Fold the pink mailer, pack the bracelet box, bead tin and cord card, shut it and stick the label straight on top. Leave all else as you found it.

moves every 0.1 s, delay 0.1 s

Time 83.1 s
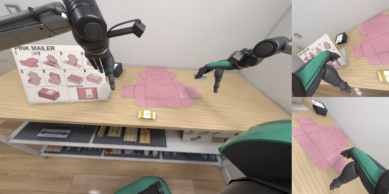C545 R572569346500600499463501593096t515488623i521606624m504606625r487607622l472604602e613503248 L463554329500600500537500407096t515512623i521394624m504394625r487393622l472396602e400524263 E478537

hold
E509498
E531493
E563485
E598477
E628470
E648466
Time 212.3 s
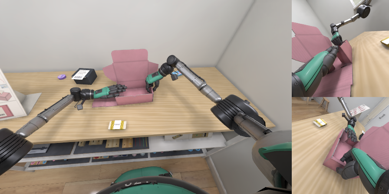C548 R504611362498600500401498489000t515537623i517554622m506545559r490543556l478541551e570570298 L448622353560579511425561473027t548394574i526357597m504347602r482355597l460377585e398574267 E492543

R500525500498500494500 Lt504503504l501502503
Lt502502504
Lt503503504l500503503
Lt502503503
hold
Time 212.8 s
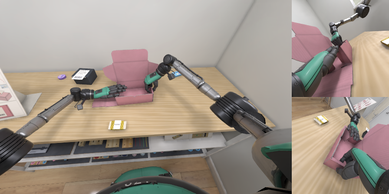C548 R504611362505600501401505489000t515536623i518553622m506545559r490543556l478541551e569569299 L448622353560579511425561473027t548394575i526357597m504347602r482355597l461376584e398574268 E492543

Ll500504504
hold
R501522500t502516495i501490496m500500502 Lt503503504
R500518500t500499500i500499500m500500501 Lt502502504
R500515500497499500500i500501500 Lt503503504
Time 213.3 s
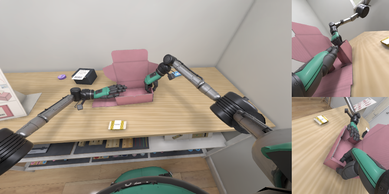C548 R504611362505600501401505489000t515536624i517553622m506545559r490543556l478541551e569569299 L448622353560579511425560473028t548394574i526357597m504347602r482355597l460378586e398574268 E492543

R502511500497499503500m500500502 Lt502503504
R503507501497500507500m500500502
R504505501497501512500m500500503 Ll499504504
R505504501497501515500i500499501m500500504r500499501l500500501
R506504502497500516500i500498501 Ll498504504
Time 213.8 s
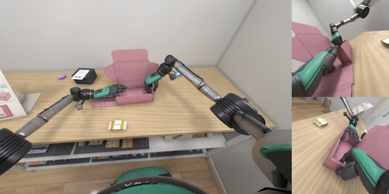C548 R503611361498600499401497488005t514530624i517554622m506545558r490543556l478541551e570570297 L448622352560579511425561473027t548394574i526357597m504347602r482355597l461378585e398574267 E492543

R506504502497500516500t501507498i500498500m500499503r500500501 Ll498503503
R507505502497501516500
R506505502497501513500t501509498m500498501 Lt501503505l498502503
Rm500498501
Rt502509497
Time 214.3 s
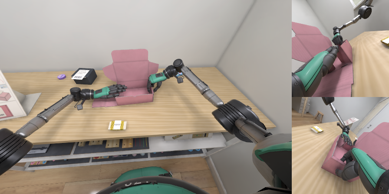C548 R504610361473596496404473489004t514531624i517554623m506546562r490543557l478541552e572574294 L448622352560579511425561473027t548394574i526357597m504347602r482355597l460377585e398574266 E492543

Ri501498499m500498500
Rt502509497i501497499m500498500 Ll499505505
Rt502509498i499503501m500497512r500497508l501498507 Lt502503504
Rt502518495i500493498m500497509r500498506l501498505
R502507501t504527489i503481491m500499505r500499502l501499502
Rt504527488i505475486m500501499r500500497l501501498
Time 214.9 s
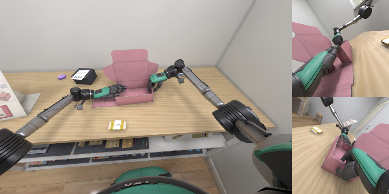C548 R504610361471596496405471489000t515535623i517556624m506543568r490540563l479540557e572575294 L448622352560579511425561473027t549394574i526357597m504347602r482355597l460378585e398574267 E492543

Rt503526488i505474486m500500497r500500497 Ll499503503
Rt503526489m500500497r500500497l500501498
Rm500500497l500500498
R500509501r500501497l500500498 Lt502504505
R500509501499500501500
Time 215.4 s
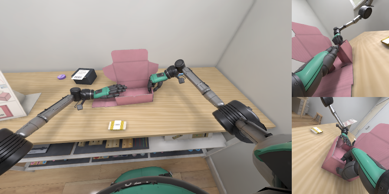C548 R504610361471596495405471490000t515536623i517555623m506545564r490541559l479541554e572575294 L448622352560579511425561473027t549394574i526357597m504347602r482355597l460377585e398574267 E492543

Rm500500499l500501498
Rr499501498
Lt502503505
Lt501503505
hold
Lt502504505
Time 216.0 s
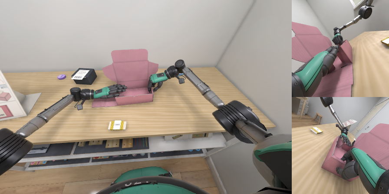C548 R504610361471595495405470490000t515536623i517555623m506545564r490542556l478542551e572575294 L448622352560579511425561473027t549394574i526357597m504347602r482355597l460377585e398574267 E492543

Ll500502503
R499511501499500499500
R499513501
R500515501499500498500
R500517501499499497500t504528487i504477488r500501500l500500499
R499519501499499495500 Ll499504504
R499520500499500493500
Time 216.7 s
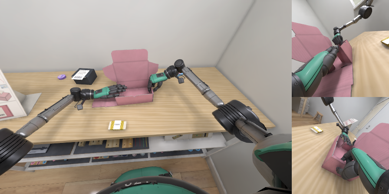C548 R504610362473596496404473489000t515537623i517555623m506546563r490542556l478542551e572574294 L448622353560579511425561473028t548394575i526357597m504347602r482355597l460376584e398574267 E492543

R498521500499500492500
R498522500499500491500 Lt503503504
R498523500499500490500 Ll500503503
R498524500499500489500
R498525500499499489500
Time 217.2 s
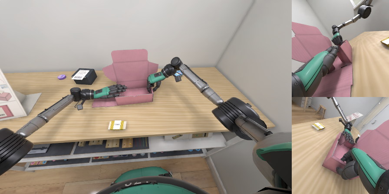C548 R504610362485599498402485489000t515537623i517555623m507545560r490543556l478541551e571573296 L448622353560579511425560473027t548394575i526357597m504347602r482355597l460378585e398574267 E492543

R498525500498499489500 Lt504504504
R498526500498500490500 Ll500503503
R498526500498500490500 Lt505504504
R499526500499499490500 Lt505504504l500503504
R499525500498499492500 Ll501502503
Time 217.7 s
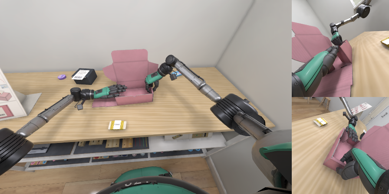C548 R504611362501600500401501489000t515536623i517554622m507545559r490543556l478541551e569570298 L448622353560579511425560473028t548394574i526357597m504347602r482355597l460378586e398574268 E492543

hold
Lt505504504
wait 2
R502523501497500497500
R501524500498500496500 Lt505504504l500503504
R502524500498500495500
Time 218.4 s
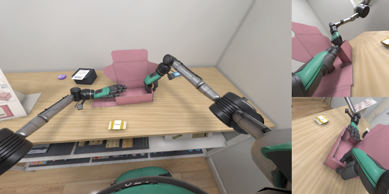C548 R503612362506600501401506489000t515535623i517552622m507545559r490543556l478541551e568569299 L448622353560579511425560473028t549394574i526357597m504347602r482355597l461377585e398574268 E492543

R502524500498500495500 Ll500503503
R502524500497500495500 Lt505504504l500504505
R502524500497500495500 Lt506504504
R503524500498500496500 Ll499503503
R503523500498500496500 Ll499505505
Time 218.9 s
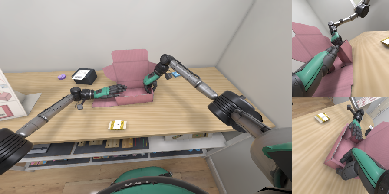C548 R503612362513599501401513489000t515534623i517551621m507545559r490543556l478541551e567568300 L448622353560579511425560473028t549394575i526357597m504347602r482355597l460376584e398574267 E492543

Lt504504503
Ll499504504
R504522501 Lt506504503l499505505
Lt506503502l499504504
L500513500l499505504
